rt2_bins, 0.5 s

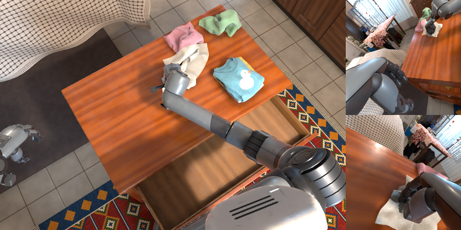R 636 -186 776, 0 -1 -100, 92 -38 1, 0, tips 17 45 120, 25 59 123, 6 59 123, -14 59 121. L 541 340 1017, 1 0 -100, -72 70 -1, 40, tips 17 -19 123, 26 -75 125, 6 -75 125, -15 -76 121. Base. Camera 143 74 1834, 32 -17 -93, -50 -87 -1

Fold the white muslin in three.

0 128 128 128 128 128 128 253 128 129 128 128 128 128 128 128 128 128 127 128 128 128 128 128 128 128 150 128 128 128 128 128 128 128 128 128 128 128 128 128 128 128
